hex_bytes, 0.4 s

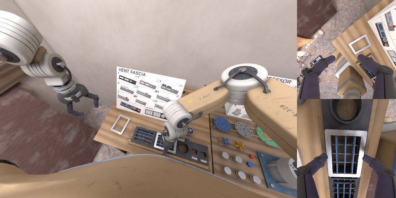R 97 592 124, 0 100 0, -28 0 -96, 78, tips 0 -51 146, 0 44 146. L -274 398 227, 0 100 0, 79 0 61, 50, tips 0 34 146, 0 -33 147. Base. Camera 646, 0 81 58, 100 0 0

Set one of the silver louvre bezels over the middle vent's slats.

8008008008008008005C08006EF80C80098C8418008008008008008009A4800800800800800800800800800
